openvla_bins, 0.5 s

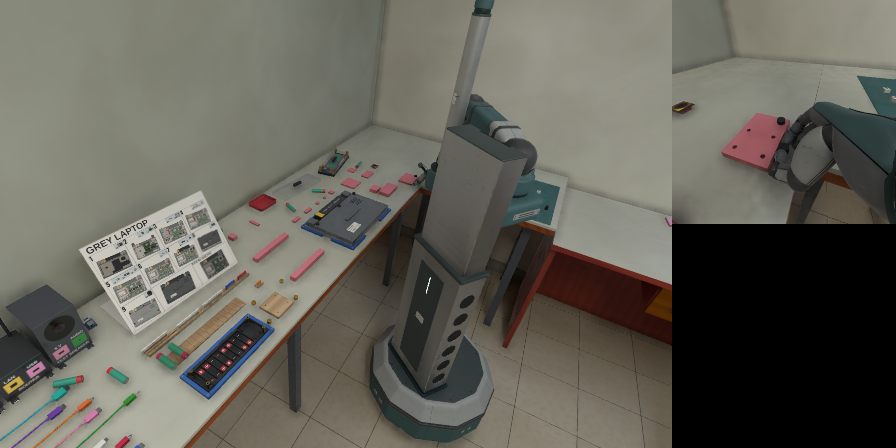R 405 -212 1929, -59 40 70, 52 -47 71, 4, tips 18 33 105, 18 59 107, 6 44 71. Base. Camera 1737, 5 -81 -58

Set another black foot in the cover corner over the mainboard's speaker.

128 124 125 128 128 128 0 128 129 128 128 128 128 128 128 124 128 128 128
